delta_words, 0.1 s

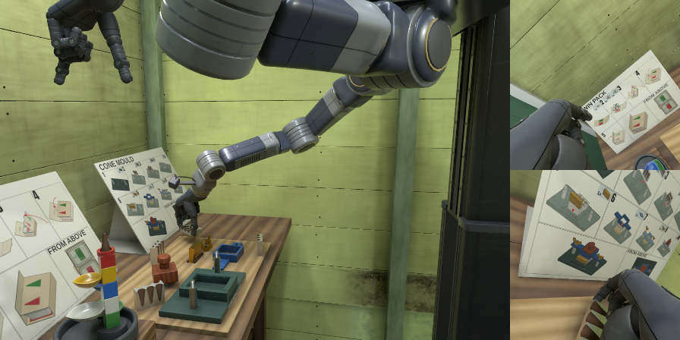R -212 371 1077, -1 100 0, -67 -1 74, 36, tips 15 11 124, 15 80 126, 6 44 67, -10 40 60, -21 40 54. L -253 -45 586, 0 100 0, 98 0 -22, 72, tips 15 12 123, 16 -105 124, 6 -44 74, -10 -40 66, -21 -39 60. Base. Camera 427, 0 18 98, 100 1 0

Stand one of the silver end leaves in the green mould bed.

R up 20 tipaway 0 close 15t501519498i502482498m500500498r500501498l500501498 L tipaway 0 close 1t500500500i500500500m501500501r500500500l500500501 B500500500
